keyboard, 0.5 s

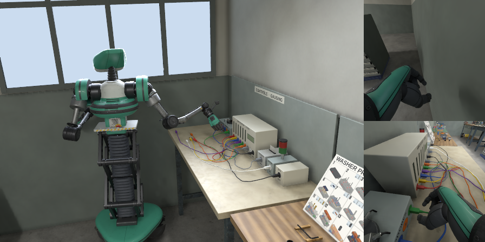R 278 771 2200, 57 81 13, 9 10 -99, 14, tips 15 27 124, 15 67 125, 7 45 70, -10 40 62, -21 39 57. L -873 750 2328, -18 81 56, 95 -2 33, 13, tips 15 -27 125, 15 -66 125, 6 -43 74, -10 -40 66, -22 -39 60. Base. Camera 850, -1 30 95, 100 5 0

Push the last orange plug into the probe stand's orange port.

R> a59 r32 s5 x2 middle 0 -1 3 ring 0 0 3 little 0 0 1
